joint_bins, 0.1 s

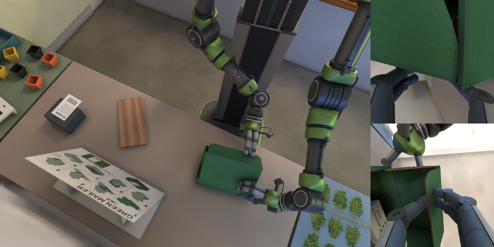R joints -64 -8 79 -69 -57 95, 448 58 1027, 97 4 22, -22 -1 98, 0, tips 0 -7 144, 12 8 146, -12 9 146. L joints 4 21 54 29 -76 -111, 568 76 959, -8 -92 -38, 18 37 -91, 49, tips 0 34 146, 12 -33 146, -12 -33 146. Torso joints 826. Base. Camera 820 -75 1936, -42 -13 -90, -30 95 1

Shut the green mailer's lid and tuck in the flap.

127 128 131 136 125 123 0 128 120 134 128 134 131 128 135 132 127 129 125 128 129 126 96 128 128 128 128 128 128 128 128 128 128 128 128 128
